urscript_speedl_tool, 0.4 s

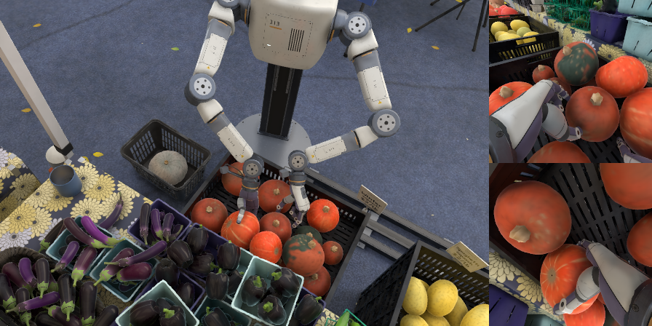R 40 1309 578, -18 23 -96, 5 97 22, 96, tips 14 -17 119, 22 124 111, 4 125 115, -12 121 113, -29 115 95. L 213 1319 612, -47 80 -37, -66 -4 75, 41, tips 13 -7 124, 14 -81 125, 6 -44 68, -10 -41 61, -22 -40 55. Base. Camera 2006, 4 84 54, 100 -5 0

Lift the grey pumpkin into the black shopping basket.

speedl(in_tool([-0.001, -0.004, -0.001, 0.04, 0.00, -0.01]), a=5) # right
rq_move(0) # right
set_thumb([0.000, -0.003, 0.000]) # right
set_index([0.000, 0.000, 0.000]) # right
set_middle([0.000, 0.000, 0.000]) # right
set_ring([0.000, -0.003, 0.002]) # right
set_little([0.000, 0.000, 0.000]) # right
speedl(in_tool([0.001, 0.000, 0.001, 0.00, 0.00, 0.00]), a=5) # left
rq_move(188) # left
set_thumb([0.000, 0.000, 0.000]) # left
set_index([0.000, 0.000, 0.000]) # left
set_middle([0.000, 0.000, 0.000]) # left
set_ring([0.000, 0.001, 0.002]) # left
set_little([0.000, 0.000, 0.000]) # left
set_base([0.000, 0.000, 0.000])
